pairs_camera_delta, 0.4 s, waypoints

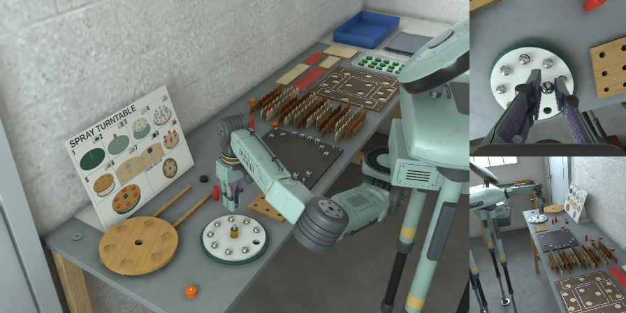R -3 129 1400, 0 82 57, 80 -34 50, 19. Base. Camera 992, -1 -83 -56

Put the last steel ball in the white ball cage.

position x=+53 y=+59 z=-46 rotation rx=-0.2 ry=+0.3 rz=-0.5 grip=-18 | base forward=+0 left=+0 turn_left=+0.0
